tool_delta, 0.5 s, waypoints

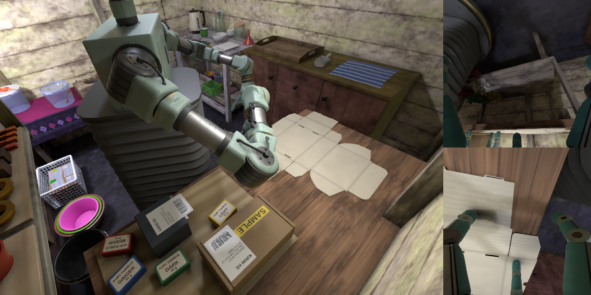R 100 601 633, 4 100 3, -35 -1 94, 133, tips 0 -81 145, 63 36 148, -62 34 148. L 127 650 997, 14 90 -41, 67 22 71, 142, tips 0 109 127, 95 -55 129, -95 -55 129. Base. Camera 1435, -4 68 73, 100 6 0

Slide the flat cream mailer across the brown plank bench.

R510534505499500508496t500508503i503502498m493506497 L500501500500500500500t500500500i501501500m499501500 B500500500
